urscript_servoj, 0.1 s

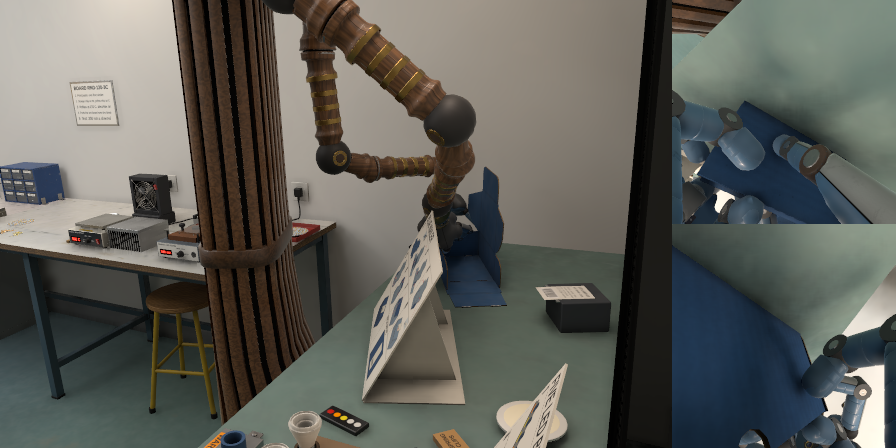R joints 13 52 -128 82 4 -15 30, 436 241 40, 9 71 -70, -30 69 66, 12, tips 0 3 177, 32 1 131, 0 35 132, -34 0 133. L joints 70 -4 -40 88 28 -101 -127, 467 278 35, 2 -56 -83, 16 82 -55, 18, tips 0 -2 178, 34 0 132, -1 -39 128, -101 -2 179. Torso joints 615. Base. Camera 308 -1533 629, -11 96 -27, 99 10 -5
servoj([0.2306, 0.9014, -2.2423, 1.4362, 0.0692, -0.2534, 0.5304]) # right
rq_move(240) # right
set_thumb([0.000, 0.003, 0.177]) # right
set_index([0.032, 0.001, 0.131]) # right
set_middle([0.000, 0.035, 0.132]) # right
set_ring([-0.034, 0.000, 0.133]) # right
servoj([1.2191, -0.0655, -0.6963, 1.5408, 0.4875, -1.7682, -2.2149]) # left
rq_move(231) # left
set_thumb([0.000, -0.002, 0.178]) # left
set_index([0.034, 0.000, 0.132]) # left
set_middle([-0.001, -0.039, 0.128]) # left
set_ring([-0.101, -0.002, 0.179]) # left
set_torso([0.615])
set_base([0.000, 0.000, 0.0000])

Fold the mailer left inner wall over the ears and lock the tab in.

servoj([0.2480, 0.8996, -2.2454, 1.4468, 0.0621, -0.2502, 0.5272]) # right
rq_move(246) # right
set_thumb([0.000, 0.008, 0.174]) # right
set_index([0.034, 0.000, 0.132]) # right
set_middle([0.000, 0.034, 0.132]) # right
servoj([1.2207, -0.1025, -0.6872, 1.5506, 0.4401, -1.7155, -2.1804]) # left
rq_move(235) # left
set_thumb([0.000, 0.000, 0.178]) # left
set_index([0.034, 0.000, 0.133]) # left
set_middle([0.000, -0.035, 0.133]) # left
set_ring([-0.096, -0.002, 0.180]) # left
set_torso([0.614])
set_base([0.000, 0.000, -0.0001])
